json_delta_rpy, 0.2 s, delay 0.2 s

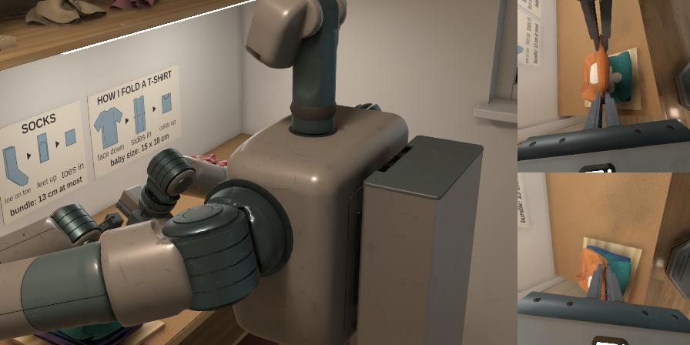R 527 -115 154, 48 2 -88, -87 7 -48, 8. L 536 16 152, 45 -41 -80, -88 -4 -47, 7. Base. Camera -381 898 892, 47 -80 -37, -86 -50 -1

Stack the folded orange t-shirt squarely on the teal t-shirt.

{"right": {"position": {"x": -2.9, "y": 0.0, "z": -11.1}, "grip": 0.04}, "left": {"position": {"x": -2.7, "y": 0.3, "z": -11.2}, "rotation": {"roll": -0.2, "pitch": -0.5, "yaw": -0.2}, "grip": 0.04}}
